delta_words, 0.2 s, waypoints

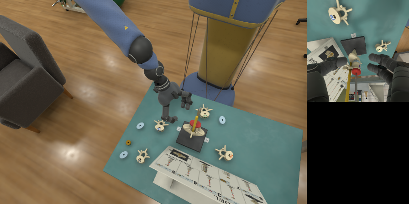R 47 712 331, 38 88 -29, 65 -3 76, 53, tips 0 -39 162, 15 37 164, -15 37 164. Base. Camera 871, -10 87 49, 99 11 0

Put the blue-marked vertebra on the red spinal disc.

R left 4 down 1 near 1 ccw 4 close 1t500500501i500500500m500500500 B500500500
